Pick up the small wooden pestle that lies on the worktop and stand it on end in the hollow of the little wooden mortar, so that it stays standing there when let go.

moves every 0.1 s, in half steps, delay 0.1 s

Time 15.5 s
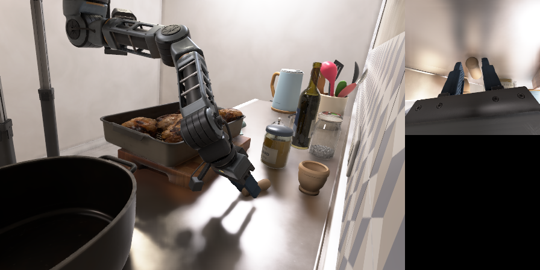C520 R542588398559575530440515579037e483507459

R496498501498500502497
R496498501498500500497
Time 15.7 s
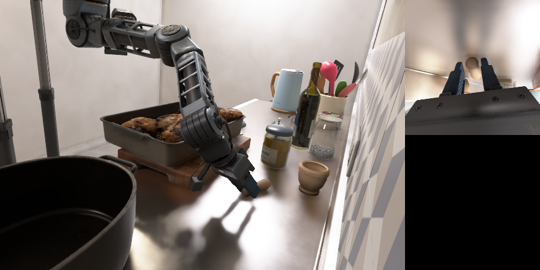C520 R542588398558575530440515579032e483507459

R496498501498498500497
R498498500498500500497
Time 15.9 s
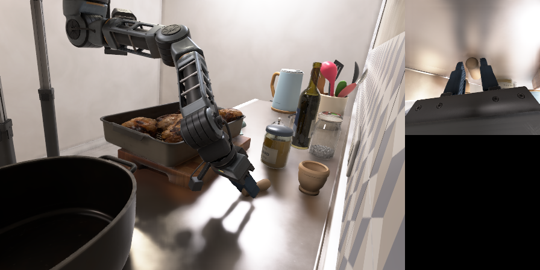C520 R542588398559575530440516578029e484507459

R498498500500500500497
R498498500500500500500
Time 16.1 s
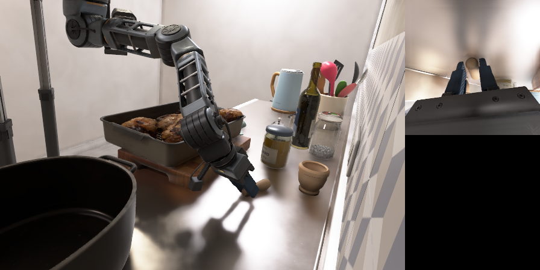C520 R542589398558576530440516578026e484507459

R498498500500500500497
hold
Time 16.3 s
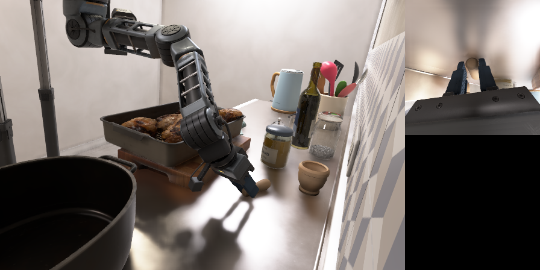C520 R542589397558575530440515578024e483507459

R498498502498500500497
hold
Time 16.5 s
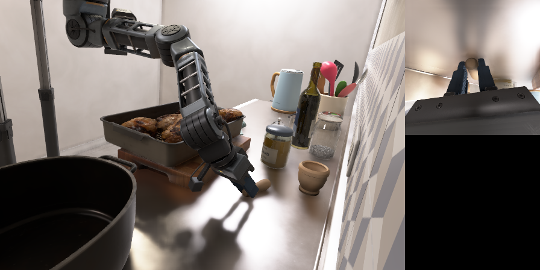C520 R542589397558575530440515578024e483507458

hold
R498496502500500500497
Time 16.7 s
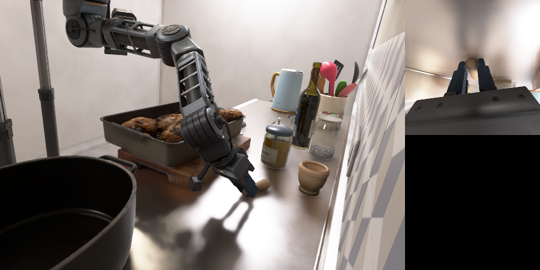C520 R542589397558576530440516578023e484507459

R498486502498500500500
R500472502494498501500
R506452503482494502500
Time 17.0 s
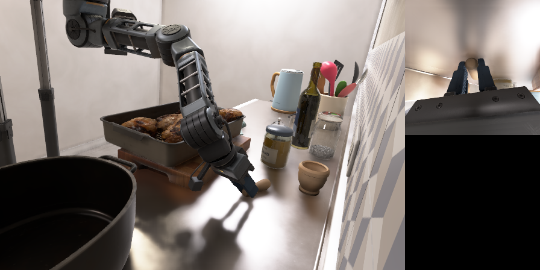C520 R542588398558576529440516578023e484507459

R510440503470490502500
R517430504452484502500
